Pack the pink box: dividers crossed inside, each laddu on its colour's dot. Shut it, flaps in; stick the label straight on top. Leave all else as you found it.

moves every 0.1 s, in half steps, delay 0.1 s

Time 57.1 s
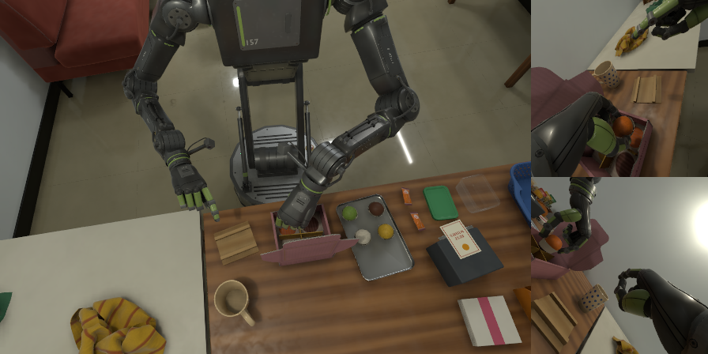C563 R449683316516564424550429451000t533578594i529610621m505540564r490537559l478537555e388679427 L502695317489599508557500582020t515478624i515429625m506457571r491460563l478461558e579664380

hold
hold
L502514500
L502532500
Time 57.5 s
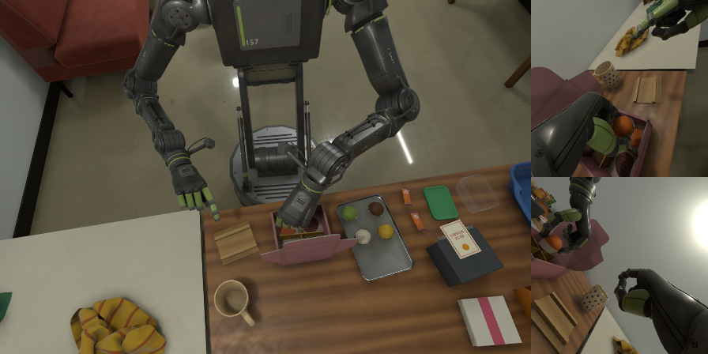C563 R449683316516564424550429451000t533578594i529610621m505540564r490537559l478537555e388679427 L502695317488599508557500582020t515478624i515429625m506457571r491460563l478461558e579664380

L502544502
L502548502
L502548502
L502544502
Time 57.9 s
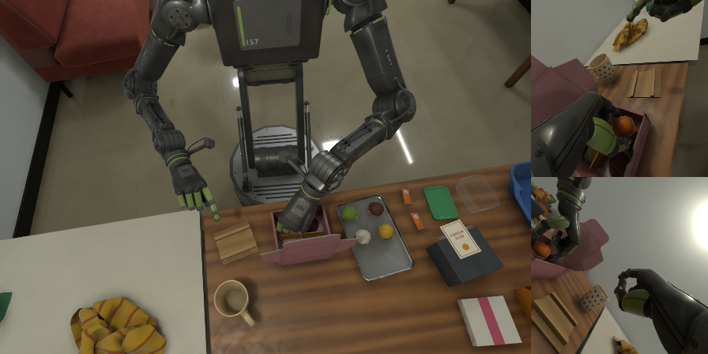C563 R449683316515564424550429451000t533578594i529610621m505540564r490537559l478537555e388679427 L502705317488599508557500582020t515478624i515429625m506457571r491460563l478461558e578667382

L500534502
L500526502l501499499
L500512502t500499500i500501500r500500501l501500500
L502502502t500501500i500498500m500500502r500500502l500500501
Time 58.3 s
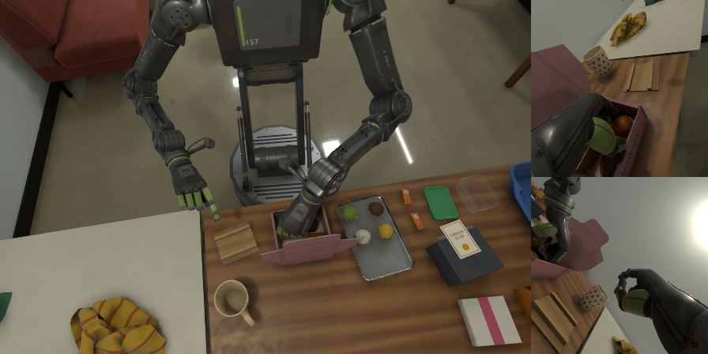C563 R449683316515564424550429451000t533578594i529610621m505540564r490537559l478537555e388679427 L502713316488599508557500582020t515478624i515429625m506457571r491460563l479461557e577670384

Lt500503500i500497500l500500502
Lm500500502r499500502
Li500498500
L500494502t500501500i500499500r500500501
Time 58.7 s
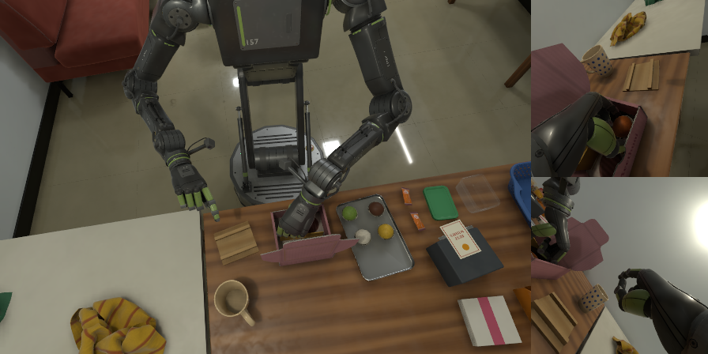C563 R449683316515564424550429451000t533578594i529610621m505540564r490537559l478537555e388679427 L502713316488599508557500582024t515480624i515426625m506457573r490460566l479461559e577670385

L500478502e507488492
L500456502
L502434502i500501500
L507424503t500507500i500494500
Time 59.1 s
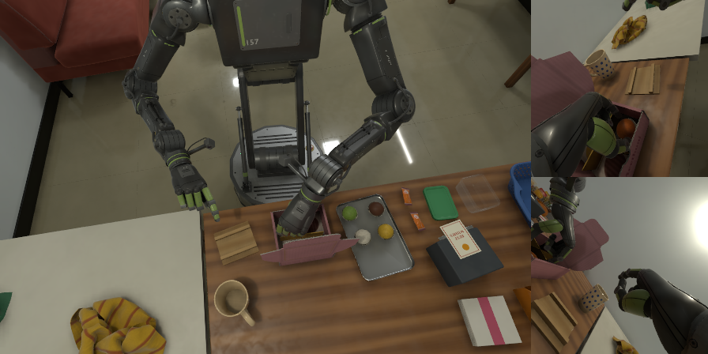C563 R449683316516564424550429451000t533578594i529610621m505540564r490537559l478537555e388679427 L502705316488599508557500582025t515481624i515425625m506457574r490460566l479461559e579667382

L534436505t500509500i500491500
L563458509
L586480513502502498500
L597492514501502496500t500501500
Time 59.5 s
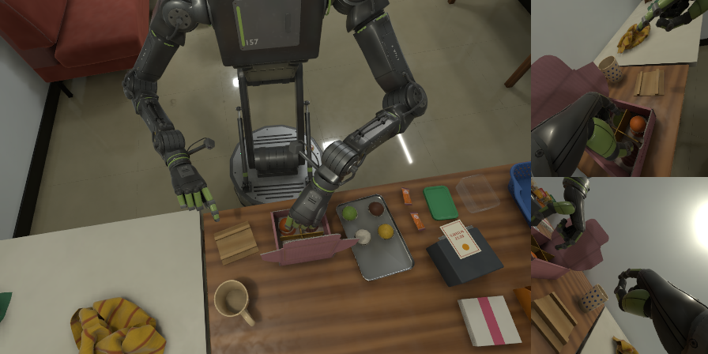C563 R449683316516564424550429451000t533578594i529610621m505540564r490537559l478537555e388679427 L514695318489599508557499582038t515489624i515417625m506457574r490460566l479461559e588662384

L601498514499504496500
L599500514499504494500
L597504516499504494500
L597506516498504492500
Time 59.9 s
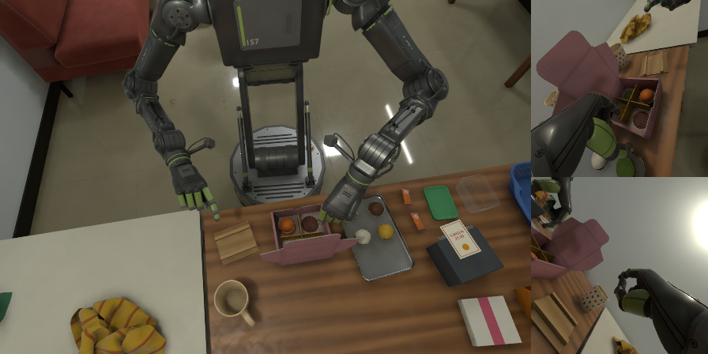C563 R449683316516564424551429451000t533578594i529610621m505540564r490537559l478537555e388679427 L535696321493599508559498580038t515490624i515416625m506457574r490460566l479461559e601659394

L597510516498504492500
L595514517496504493500
L594518517496502493500
L585518517496502493500
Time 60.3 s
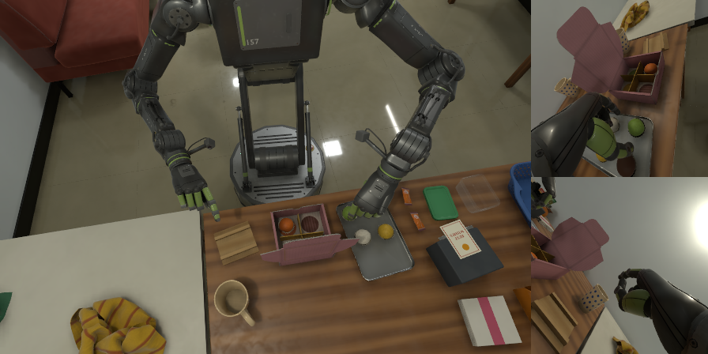C563 R449683316515564424551429451000t533578594i529610621m505540564r490537559l478537555e388679427 L556699325499600505561496579038t515490624i515416625m506457574r490460566l479461559e612655405

L568516514498504492500
L550512512499502494500
L526506507e513486512
L507500503500500498500
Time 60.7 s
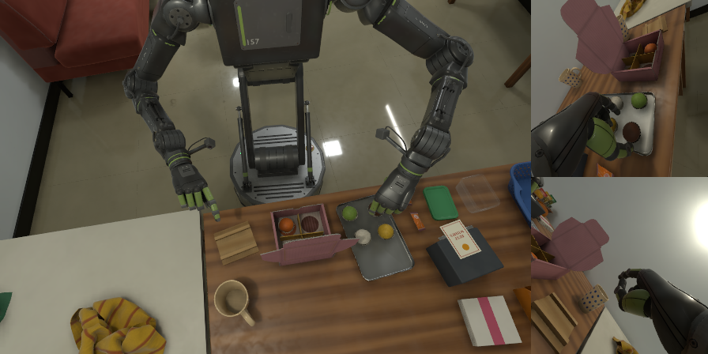C563 R449683316515564424551429451000t533578594i529610621m505540564r490537559l478537555e388679427 L568702327503600504562495578038t515490624i515416625m506457574r490460566l479461559e616652410

hold
hold
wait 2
L498498502
L496498503
